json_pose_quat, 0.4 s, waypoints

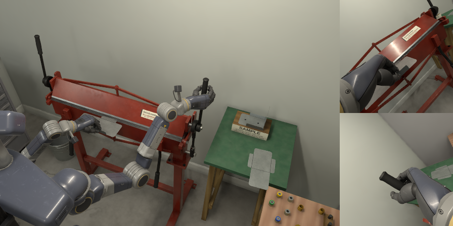R 739 -460 1093, 99 9 -8, 9 -100 -2, 17, tips 15 30 124, 21 62 126, 4 62 125, -12 64 121, -28 63 109. L 501 6 850, 40 -20 -89, -83 32 -45, 0, tips 17 -45 124, 20 -56 126, 4 -50 125, -12 -45 120, -28 -50 109. Base. Camera -290 -723 1945, 66 28 -69, 39 -92 0
{"right": {"position": [0.739, -0.460, 1.093], "rotation": [0.035, -0.733, -0.026, -0.679], "gripper": 0.017, "thumb": [0.015, 0.030, 0.124], "index": [0.021, 0.062, 0.126], "middle": [0.004, 0.062, 0.125], "ring": [-0.012, 0.064, 0.121], "little": [-0.028, 0.063, 0.109]}, "left": {"position": [0.501, 0.006, 0.850], "rotation": [0.114, -0.546, 0.806, -0.200], "gripper": 0.000, "thumb": [0.017, -0.045, 0.124], "index": [0.020, -0.056, 0.126], "middle": [0.004, -0.050, 0.125], "ring": [-0.012, -0.045, 0.120], "little": [-0.028, -0.050, 0.109]}, "base": [0.000, 0.000, 0.000]}

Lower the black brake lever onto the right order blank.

{"right": {"gripper": 0.001, "thumb": [0.015, 0.038, 0.124], "index": [0.021, 0.053, 0.126], "middle": [0.004, 0.054, 0.125], "ring": [-0.012, 0.058, 0.121], "little": [-0.027, 0.054, 0.109]}, "left": {"position": [0.527, 0.006, 0.848], "rotation": [0.116, -0.546, 0.805, -0.201], "thumb": [0.008, -0.068, 0.111], "index": [0.019, -0.032, 0.114], "middle": [0.005, -0.044, 0.122], "ring": [-0.011, -0.041, 0.117], "little": [-0.028, -0.051, 0.109]}}
